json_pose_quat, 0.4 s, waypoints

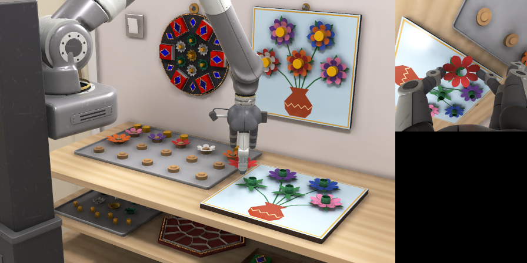R 581 -126 892, 2 2 -100, 77 63 3, 71, tips 0 -48 176, 30 113 167, 0 46 178, -30 113 167. Base. Camera -680 -1134 1527, 69 65 -32, 69 -72 1
{"arm": {"position": [0.581, -0.126, 0.892], "rotation": [0.005, 0.428, 0.904, 0.015], "gripper": 0.071, "thumb": [0.000, -0.048, 0.176], "index": [0.030, 0.113, 0.167], "middle": [0.000, 0.046, 0.178], "ring": [-0.030, 0.113, 0.167]}, "base": [0.000, 0.000, 0.000]}

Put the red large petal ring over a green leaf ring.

{"arm": {"position": [0.580, -0.154, 0.871], "rotation": [0.004, 0.449, 0.893, 0.015], "gripper": 0.056, "thumb": [0.000, -0.047, 0.176], "index": [0.030, 0.119, 0.162], "middle": [0.000, 0.043, 0.178], "ring": [-0.030, 0.119, 0.162]}}
